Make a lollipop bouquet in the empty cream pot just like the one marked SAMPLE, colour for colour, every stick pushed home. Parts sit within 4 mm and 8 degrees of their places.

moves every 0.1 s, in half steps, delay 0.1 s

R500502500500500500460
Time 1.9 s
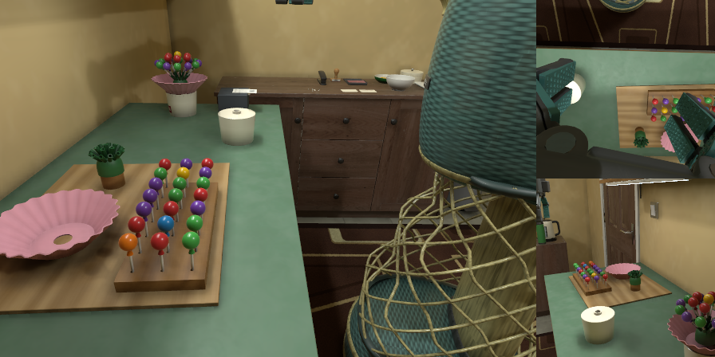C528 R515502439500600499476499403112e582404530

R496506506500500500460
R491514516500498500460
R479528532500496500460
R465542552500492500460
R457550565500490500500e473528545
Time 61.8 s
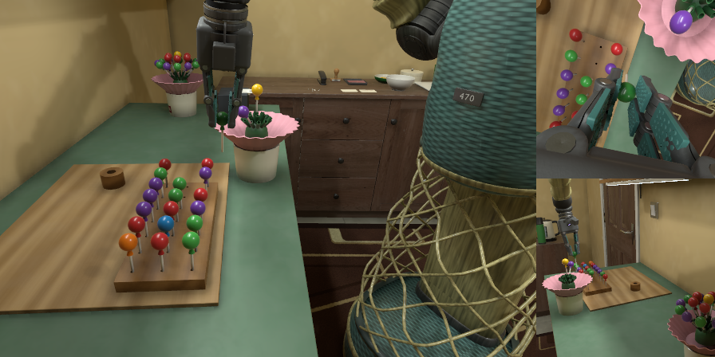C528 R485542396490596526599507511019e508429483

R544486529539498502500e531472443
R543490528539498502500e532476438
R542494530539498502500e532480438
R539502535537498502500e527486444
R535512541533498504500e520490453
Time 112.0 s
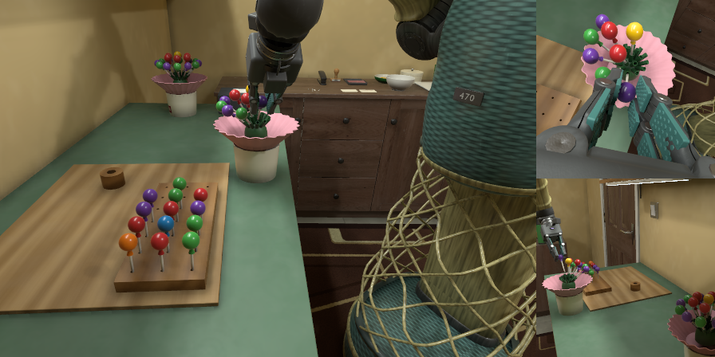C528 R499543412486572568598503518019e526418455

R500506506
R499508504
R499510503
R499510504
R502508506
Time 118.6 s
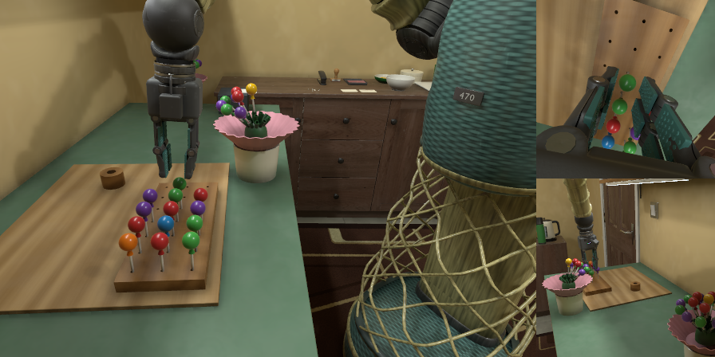C528 R463565386493600494600507506029e499441481

hold
R500510500
R502518499
R502524499
R500526500
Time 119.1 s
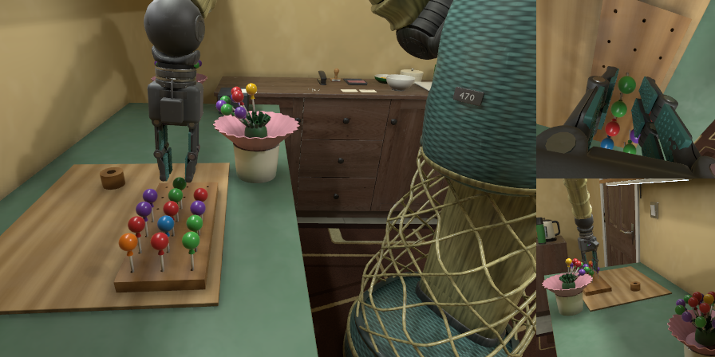C528 R463568386493600494600507506029e498442480

R500524500
R500518500
R502510499
hold
hold
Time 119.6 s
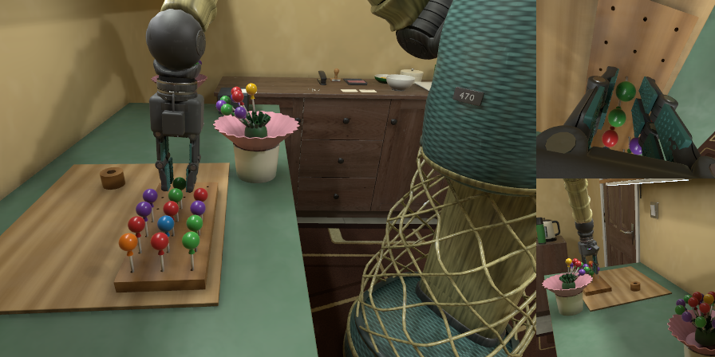C528 R463572386493600494600507506029e498443479

R500502500500500500482
hold
hold
hold
R500498500
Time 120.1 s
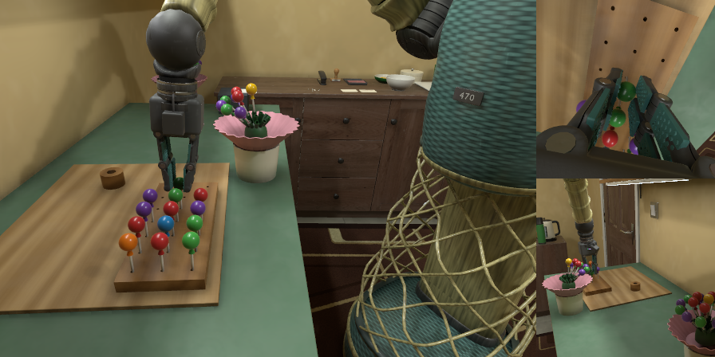C528 R463572386494600494600507506020e497443479

R501486502
R503470503
R506446504503500501500e517474526
R511428509506500500500
R527420516517498501500
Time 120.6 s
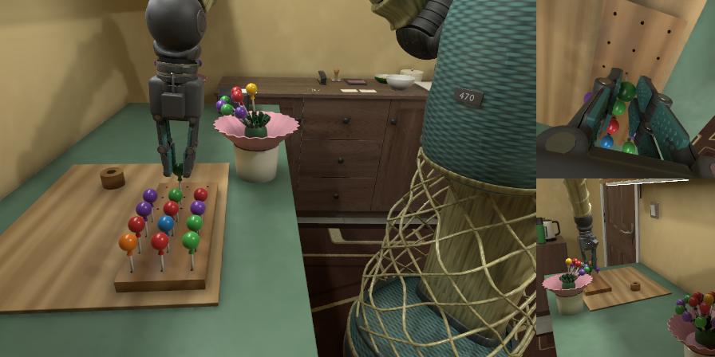C528 R464561387493600495600507506020e501438483

R544424525528498501500
R558442527535498503500
R560462528539498502500e549452452
R558474529540498501500e545462445
R556480529540498501500e548464442
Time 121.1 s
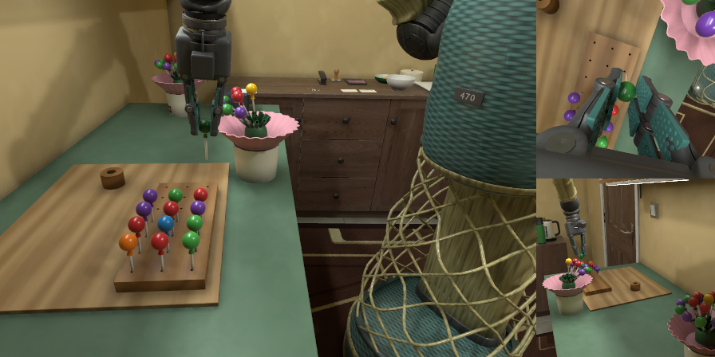C528 R478546395491596525599507510020e514424474

R558480529539498504500e549466439
R560478528539498504500e549470439
R561478530539498502500e550474441
R559482531539500502500e546480442
R552492535537500502500
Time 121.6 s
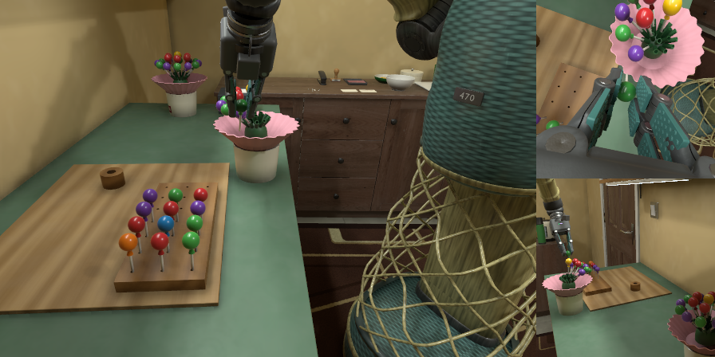C528 R493540403488582556599505514020e526417458

R543502538532498502500
R525514536519500500500
R509522527508500499500
R501518516
hold
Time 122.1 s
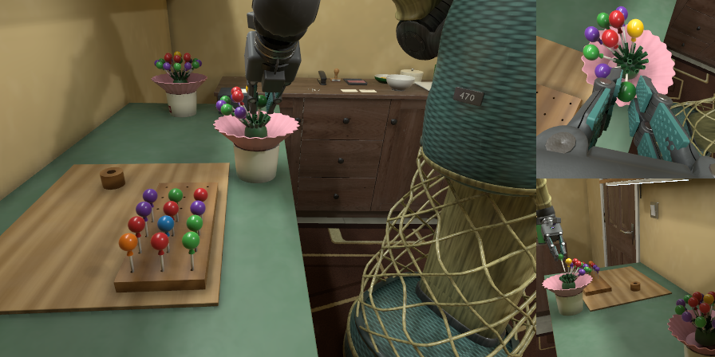C528 R499543411487572568599503516020e530416452

hold
hold
R498502501
R498504505
R498506507501502497500
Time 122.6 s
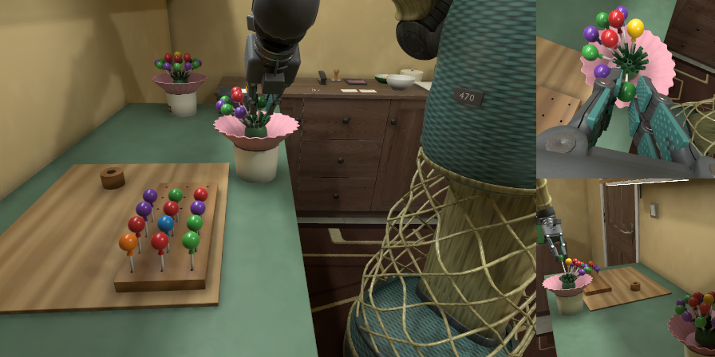C528 R499543411487572568599503516020e529416452

R498506507
R498506505
R499508504
R501508504
R501510504
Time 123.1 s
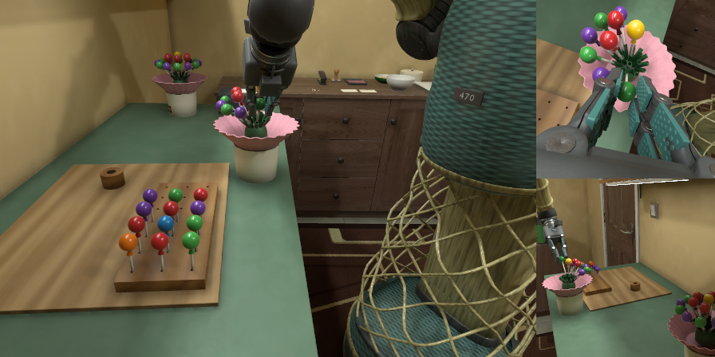C528 R499544413488572568599502515020e528417452

R500510506
R500510506
R500510506e495500510
R501510508
R499510509
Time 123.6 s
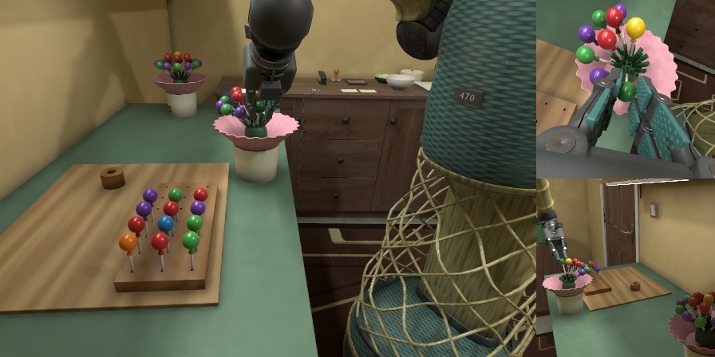C528 R498546415488572568599502515020e527418453

R501510508
R500510506
R500508506
R500508506
R500506506
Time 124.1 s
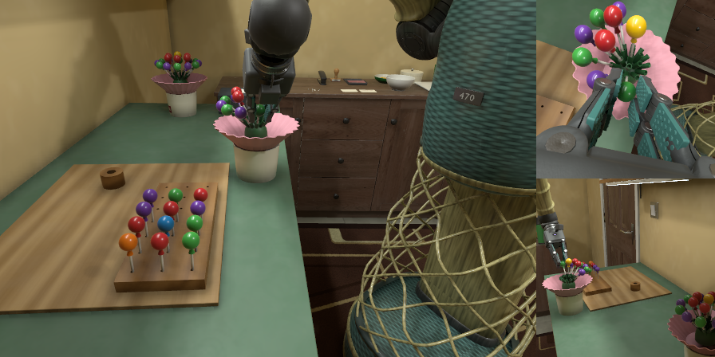C528 R498548417488572568599502515020e526418453

R500502500
hold
hold
hold
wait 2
R494502500500510500500
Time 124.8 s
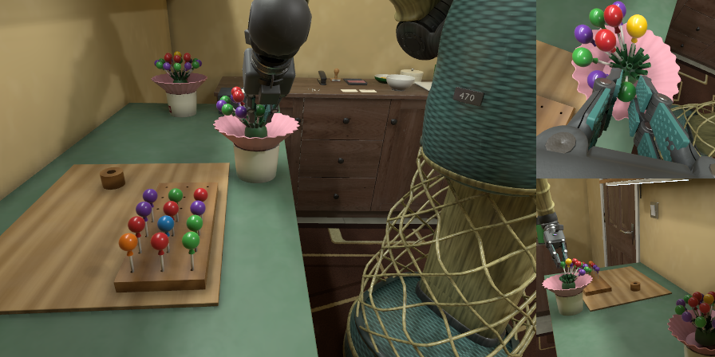C528 R498548417488572568599502515020e526418453

R487502498500520500500
R481502500500526500500
R479502501500528500500
R480502503501530502500
R480504505501530502500
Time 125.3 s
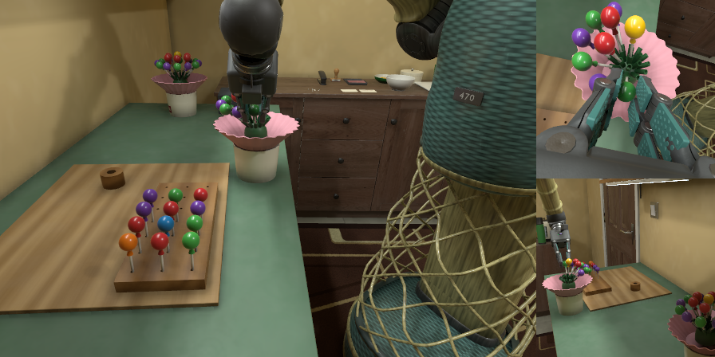C528 R494548417503572569600501494020e522422453

R480504505500528500500e482512515
R481502506500528500500e481510519
R484502508501526502500e486508515
R485504507501522502500e489504512
R491504503501512502500
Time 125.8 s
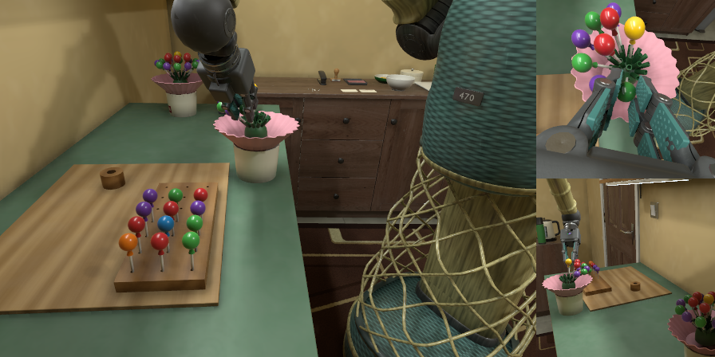C528 R489548418522572566594502467019e517426456

hold
hold
hold
R501502502500500500510
R501502502500500500509
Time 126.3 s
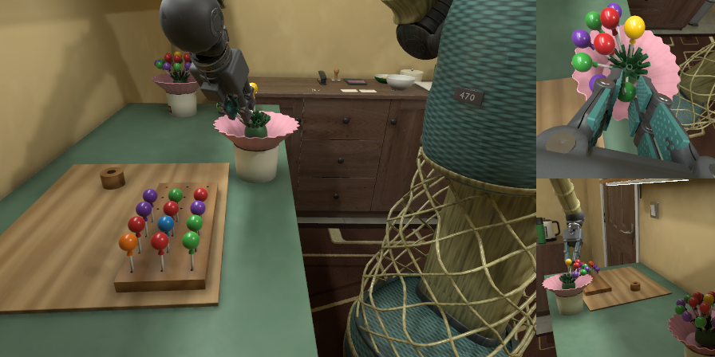C528 R488548418524572566593502464019e517426456

hold
R502502499
R500496494
R495488485
R488478472496498501500
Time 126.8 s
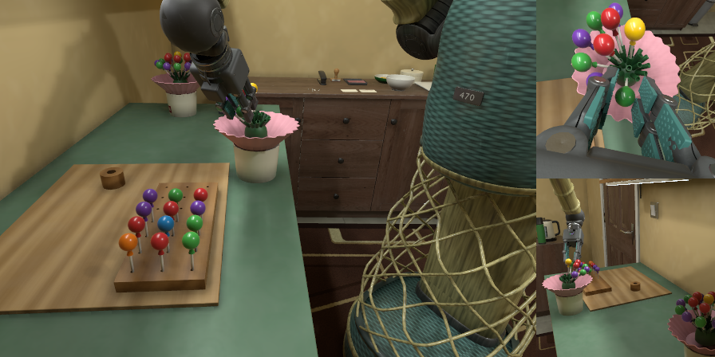C528 R488547418524572565593502464029e517426456

R483470457492496501500
R482474447484492503500
R482494447477488506500
R486510452470484506500
R485518455468484507500
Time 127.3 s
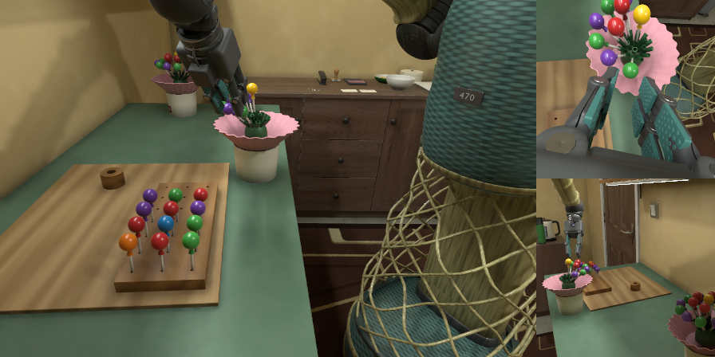C528 R484542405517581556596501471029e518424457

R485520455468484507500e489500535
R486520454468482507500
R487520456468482507500
R487520456468484507500
R487520456467484507500
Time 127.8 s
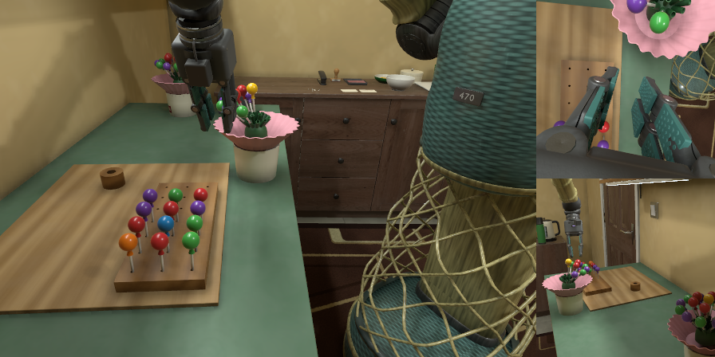C528 R479547393504594533599500486029e515425465

R487522456467484507500
R487524456468482507500
R488530453468482507500
R488544458470484506500e473524526
R490562463474488505500e469530515
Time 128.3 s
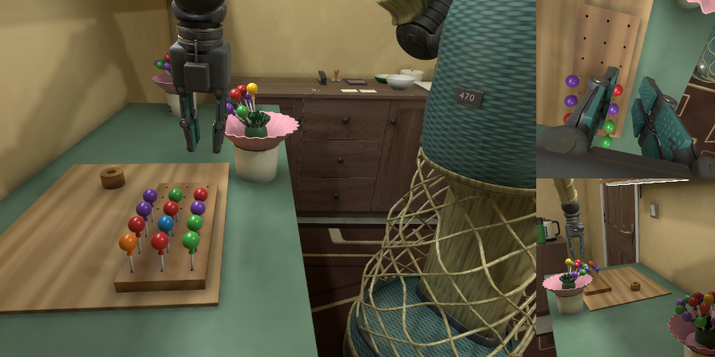C528 R476553380495600504600505501029e509430471

R494564475480492505500e474528505
R498550488e485518499
R501530497496498501500e495508498
R502514499
hold
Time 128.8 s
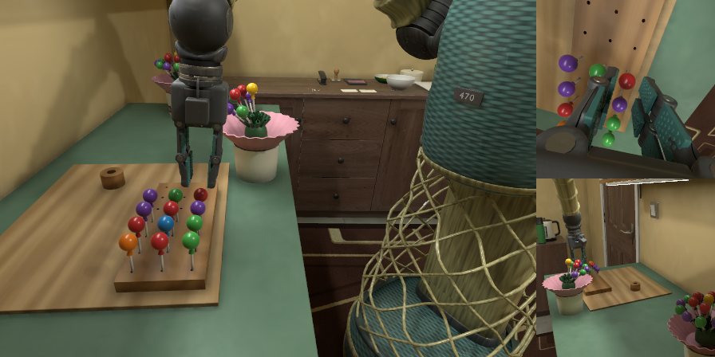C528 R474565376493600493600508506029e505435470

hold
hold
R500510500
R500520500
R500526500
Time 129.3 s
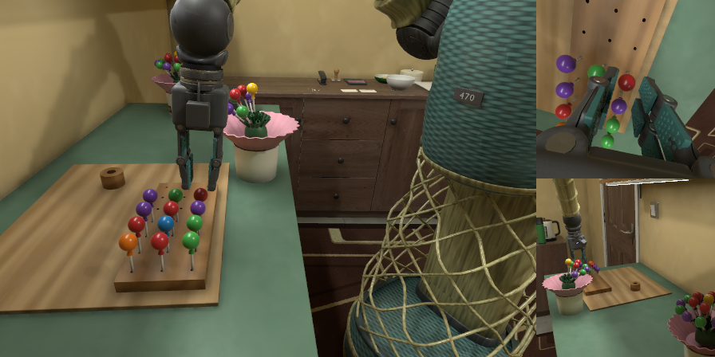C528 R474567376493600493600508506029e505436469

R500528500
R501524502
R500518500
R500512500
hold
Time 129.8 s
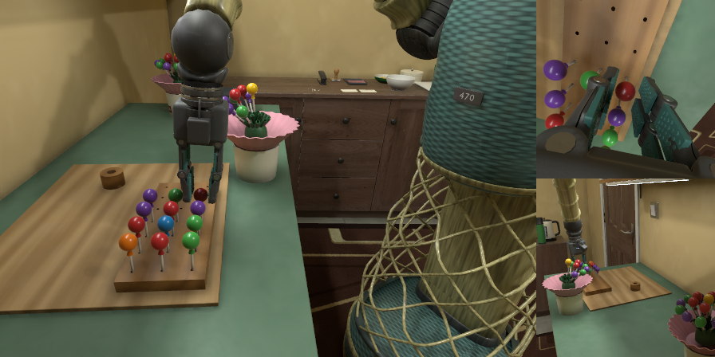C528 R474572376493600493600507506029e503438467

R502502499
R502500499500500500483
hold
hold
hold
R500500500
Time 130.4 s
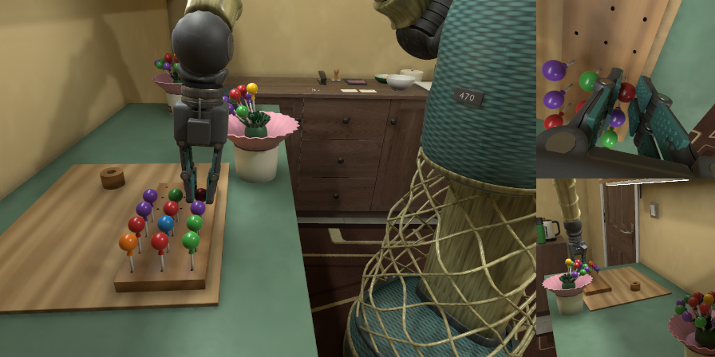C528 R474572376493600493600507506019e503437467

R500490500
R501474502
R503452503
R504434507e516470541
R505418515504504499500e522464547
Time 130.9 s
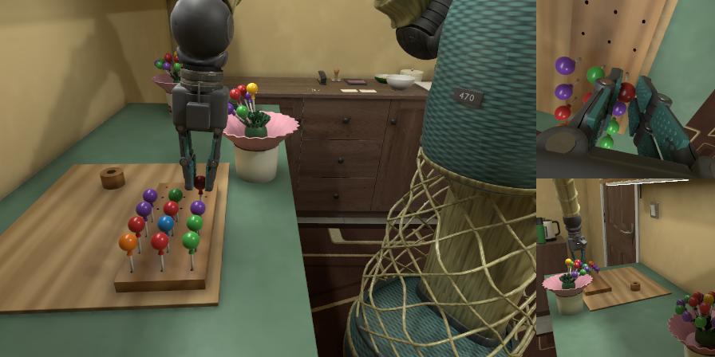C528 R475562377493599493600508506019e506433472

R506408523506508498500e531456547
R512406534509512497500e538452544
R515410545515514495500e543452538
R519422557519520494500e544454531
R520434565523524494500e544456525
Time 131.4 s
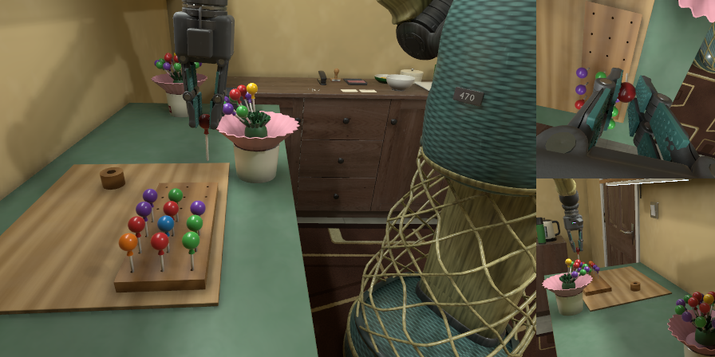C528 R478537388496600503600505495019e516421483

R521448569525526494500
R521458569525526494500
R521470569525526494500
R521478569525526492500
R524488570525526492500
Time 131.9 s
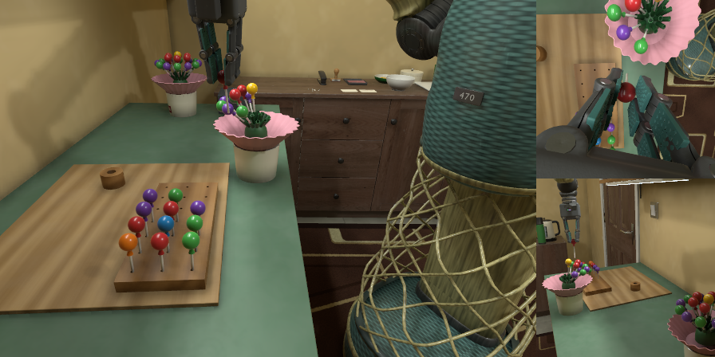C528 R484526407505597524596502472019e525413486

R525502572523524494500e519486506
R523526566520520495500
R519546557513514495500
R515548537508508497500
R509536520
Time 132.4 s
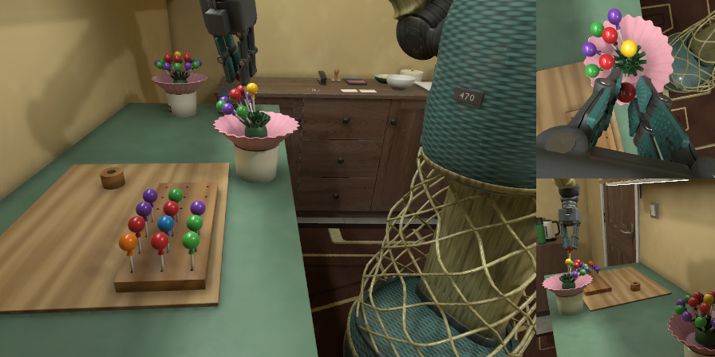C528 R489533422514592536590503457019e527412487

R504518507
hold
hold
hold
R503504501
R504506505
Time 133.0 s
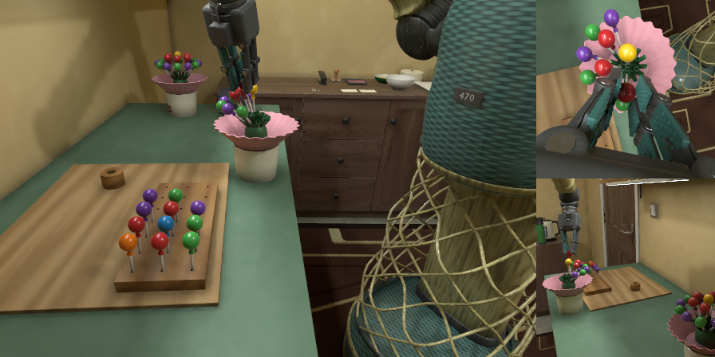C528 R490536423514592537590504457019e526412487

R502506506
R501506502
R502508499
R502510499
R503512501
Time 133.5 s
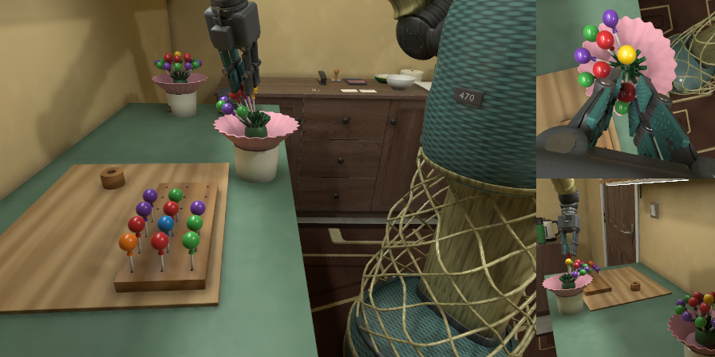C528 R490537424514592537590504457019e526412487

R501512504
R501512504
R503512503
R503512503
R503512503
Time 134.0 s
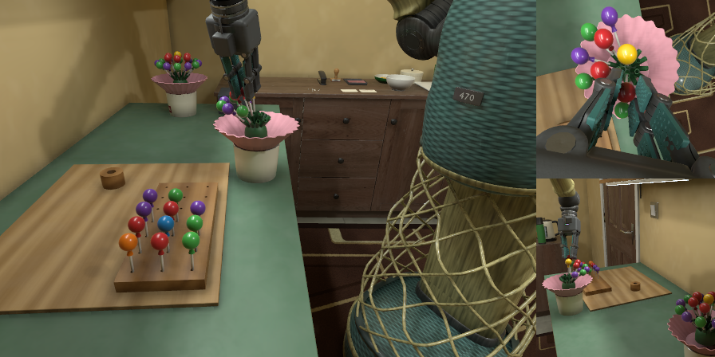C528 R491540425514592537590504457019e525413487

R503512503
R503512503
R501510504e497502510
R501510502
R501508502
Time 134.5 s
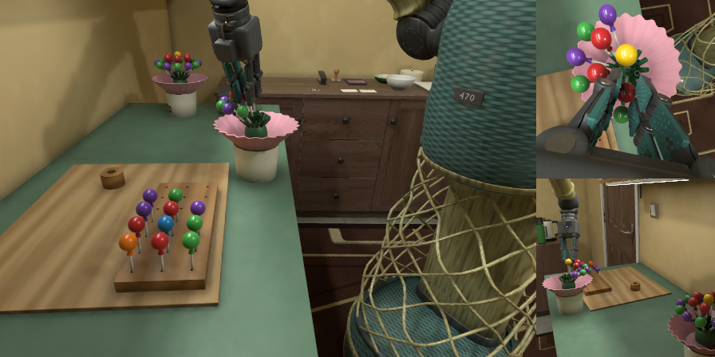C528 R491542426514592537590503457019e524414487

R500502500
hold
hold
hold
hold
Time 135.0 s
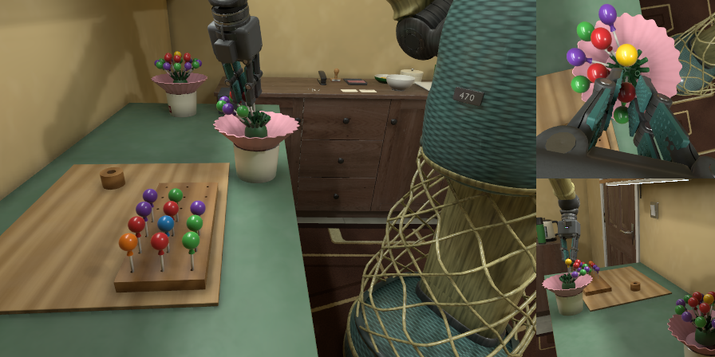C528 R491542426514592537590503457019e524414487

hold
R500502500500500500510
hold
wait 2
R501500497
R500490494
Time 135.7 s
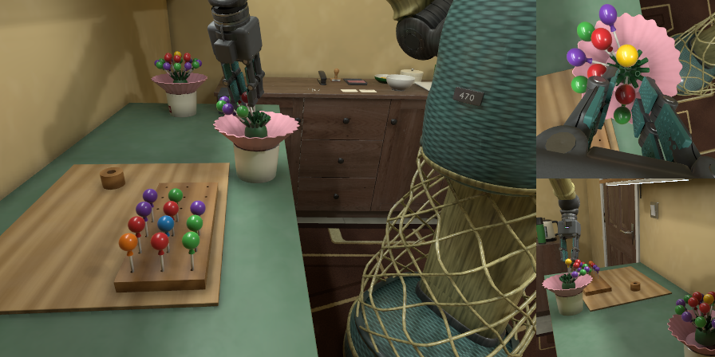C528 R491542426514592536590503457029e524414487

R496478489
R492466477498498501500
R488462464496494501500
R483486444491488503500
R482516428487484505500
